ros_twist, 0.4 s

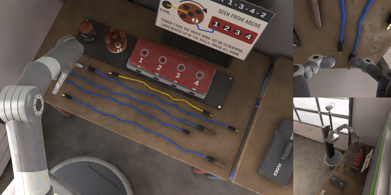R 531 404 64, -15 33 -93, -97 -24 7, 29, tips 0 -27 158, 30 125 157, 0 25 160, -30 125 157. Base. Camera 360 -190 1507, 19 13 -97, 58 -81 0

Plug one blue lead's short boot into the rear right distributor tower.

twist: {linear: {x: -0.003, y: 0.007, z: -0.024}, angular: {x: -0.03, y: 0.03, z: -0.02}}
gripper: {position: 0.029}
thumb: {thumb_x: 0.000, thumb_y: 0.000, thumb_z: 0.000}
index: {index_x: 0.000, index_y: 0.000, index_z: 0.000}
middle: {middle_x: 0.000, middle_y: 0.000, middle_z: 0.000}
ring: {ring_x: 0.000, ring_y: 0.000, ring_z: 0.000}
cmd_vel: {linear: {x: 0.000, y: 0.000}, angular: {z: 0.000}}
